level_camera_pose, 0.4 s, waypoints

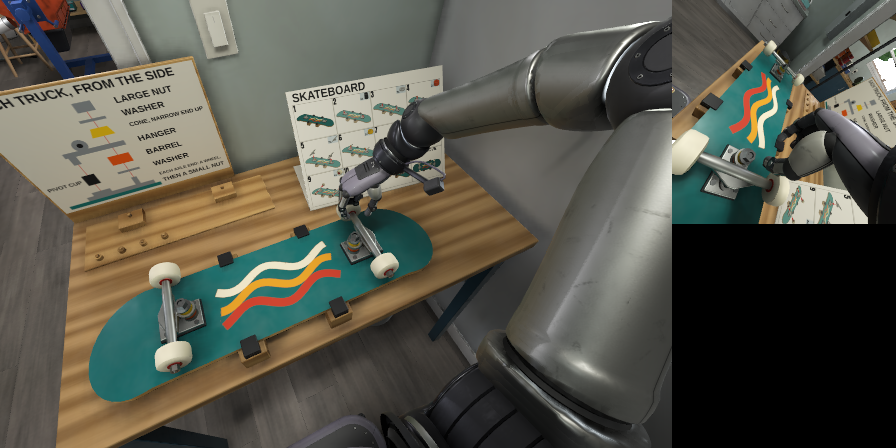R 40 443 373, 0 100 0, -99 0 -17, 16, tips 13 19 104, 13 59 105, 5 36 62, -8 34 55. Base. Head -25 52. Camera 636, 0 79 62, 100 0 0
R510611343500600500401500483016t500500500i500500500m500500500r500500500 B500500500 E500500

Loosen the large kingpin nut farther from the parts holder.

R510618343500600500401500483010t500503500i500497499
